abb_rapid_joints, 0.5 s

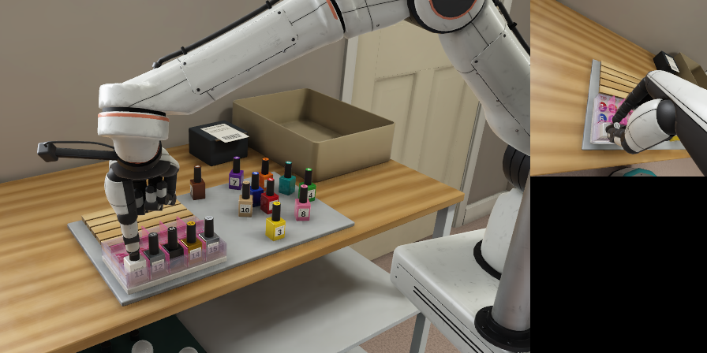R joints -78 37 81 -61 79 84, 316 611 101, -3 1 -100, 98 -19 -3, 3, tips 20 49 176, 23 81 178, 10 65 89, -14 61 80, -31 59 72. Torso joints 407. Camera -487 717 593, 83 -35 -43, -37 -93 4
MoveAbsJ [-78.2,37.0,81.1,-61.5,79.0,84.3], vmax, fine, tool0;
g_MoveTo 2.6;
Set_thumb [20.5,48.7,176.3];
Set_index [22.6,80.7,178.1];
Set_middle [9.6,64.6,89.0];
Set_ring [-14.3,60.8,79.6];
Set_little [-31.0,59.1,72.2];
Set_torso [406.9];

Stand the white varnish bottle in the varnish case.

MoveAbsJ [-78.2,36.9,81.1,-61.5,79.0,84.2], vmax, fine, tool0;
g_MoveTo 6.4;
Set_thumb [20.2,45.7,176.4];
Set_index [22.1,84.2,178.1];
Set_middle [9.5,64.5,88.7];
Set_ring [-14.7,60.9,79.3];
Set_little [-30.2,58.6,72.7];
